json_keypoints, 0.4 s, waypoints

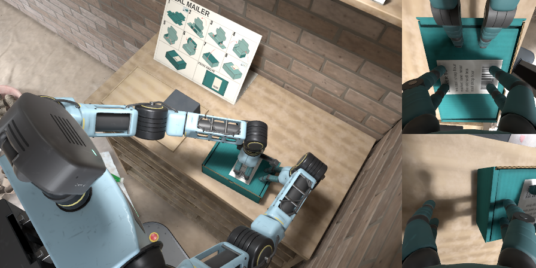R 566 -157 868, -8 20 -98, -34 92 21, 112, tips 18 -66 131, 19 66 131, -19 66 131, -19 -66 131. L 523 -35 885, 1 0 -100, -93 -36 -1, 73, tips 19 41 131, 19 -47 131, -19 -45 131, -19 41 131. Base. Camera 117 -311 1989, 28 38 -88, 79 -61 -1
{"right": {"points": [575.1, -180.7, 985.2, 588.3, -217.3, 854.0, 543.8, -96.5, 881.9], "thumb": [18.3, -65.5, 131.4], "index": [18.6, 66.1, 130.7], "middle": [-18.6, 65.9, 131.3], "ring": [-18.6, -65.9, 131.0]}, "left": {"points": [521.7, -35.5, 1004.8, 479.4, -51.6, 884.4, 565.8, -18.5, 885.2], "thumb": [18.5, 41.5, 131.1], "index": [18.6, -47.3, 130.9], "middle": [-18.6, -44.9, 130.8], "ring": [-18.6, 41.0, 131.1]}, "base": [0.0, 0.0, 0.000]}

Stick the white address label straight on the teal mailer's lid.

{"right": {"points": [575.8, -180.0, 983.2, 588.9, -218.1, 852.4, 544.4, -97.0, 879.0], "thumb": [18.2, -65.5, 131.4], "middle": [-18.6, 59.1, 133.0], "ring": [-18.6, -65.8, 131.0]}, "left": {"points": [524.2, -33.3, 1000.0, 477.6, -50.6, 880.1, 569.6, -15.4, 879.8], "thumb": [18.5, 45.9, 131.1], "index": [18.6, -50.6, 130.8], "middle": [-18.6, -54.7, 130.8], "ring": [-18.6, 46.1, 131.1]}}
